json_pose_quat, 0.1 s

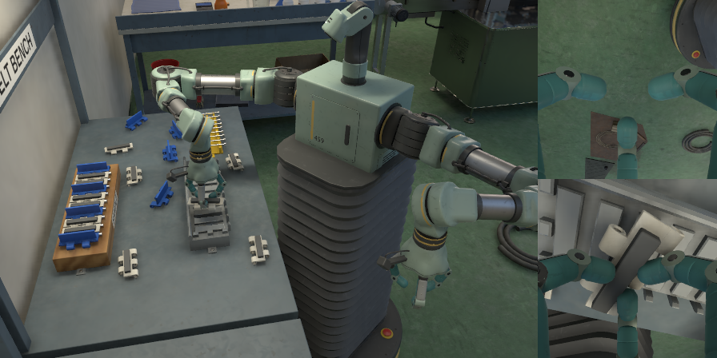R 395 -221 95, 0 0 -100, -74 -67 0, 21, tips 0 -20 132, 15 9 132, -15 9 132. L 360 420 170, 0 0 -100, 0 -100 0, 38, tips 0 27 133, 23 -13 132, -23 -14 132. Base. Camera 1052 660 942, -59 -56 -58, -69 73 -1
{"right": {"position": [0.395, -0.221, 0.095], "rotation": [0.002, -0.914, 0.406, -0.001], "gripper": 0.021, "thumb": [0.000, -0.020, 0.132], "index": [0.015, 0.009, 0.132], "middle": [-0.015, 0.009, 0.132]}, "left": {"position": [0.360, 0.420, 0.170], "rotation": [0.000, 1.000, 0.001, -0.001], "gripper": 0.038, "thumb": [0.000, 0.027, 0.133], "index": [0.023, -0.013, 0.132], "middle": [-0.023, -0.014, 0.132]}, "base": [0.000, 0.000, 0.000]}

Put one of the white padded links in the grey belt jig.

{"right": {"position": [0.382, -0.235, 0.082], "rotation": [0.002, -0.949, 0.317, 0.000], "gripper": 0.016, "thumb": [0.000, -0.017, 0.131], "index": [0.015, 0.006, 0.131], "middle": [-0.015, 0.006, 0.131]}, "left": {"position": [0.360, 0.419, 0.170], "index": [0.023, -0.014, 0.132]}}
